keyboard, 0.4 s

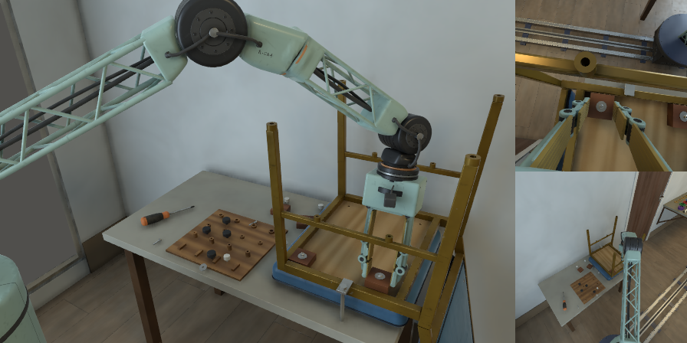R 260 675 796, -12 97 -19, -84 0 54, 54. Base. Camera 803, -2 44 90, 100 6 0

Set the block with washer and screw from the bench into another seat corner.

> a1 f13 x8
